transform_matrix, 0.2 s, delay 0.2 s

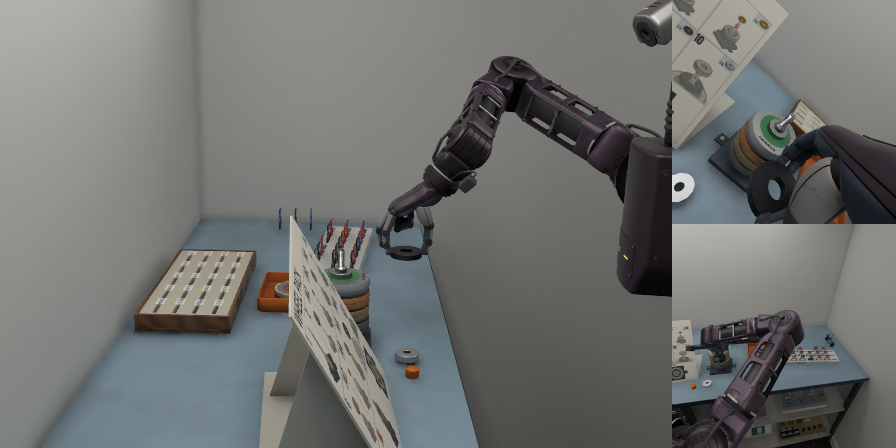R 469 -64 1075, 1 0 -100, 99 12 1, 48, tips 12 8 105, 20 69 105, 5 69 105, -8 33 49, -18 34 44. Base. Camera 385 1322 1492, 14 -95 -26, -99 -15 2
matrix: -0.122 0.992 0.007 0.469 0.993 0.122 0.002 -0.064 0.001 0.007 -1.000 1.075; gripper: 0.048; thumb: 0.012 0.008 0.105; index: 0.020 0.069 0.105; middle: 0.005 0.069 0.105; ring: -0.008 0.033 0.049; little: -0.018 0.034 0.044
base: 0.000 0.000 0.000

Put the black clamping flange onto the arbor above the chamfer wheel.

matrix: 0.106 0.994 0.004 0.553 0.994 -0.106 -0.001 -0.035 -0.001 0.004 -1.000 1.101; gripper: 0.033; thumb: 0.013 0.027 0.102; index: 0.019 0.059 0.105; middle: 0.005 0.060 0.103; ring: -0.008 0.034 0.048; little: -0.018 0.035 0.043
